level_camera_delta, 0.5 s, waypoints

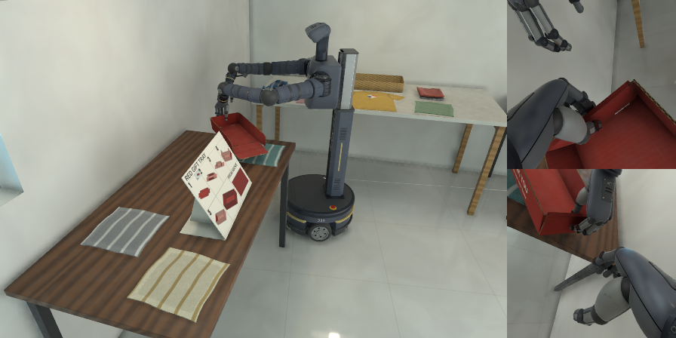R -177 774 2206, 0 100 0, -50 0 -86, 72, tips 15 3 125, 21 90 126, 4 91 125, -12 91 121, -28 92 108. L -181 817 2029, 6 98 -20, 30 -21 -93, 4, tips 16 -36 124, 21 -56 125, 4 -55 125, -12 -53 121, -28 -53 109. Base. Camera 1703, -1 50 87, 100 1 0

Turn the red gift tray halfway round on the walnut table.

R500500500500500500501t500500500i500500500m500500500r500500500l500500500 L496499487500468500496t500470485i499516493m501507495r501503499l500500500 B500500500
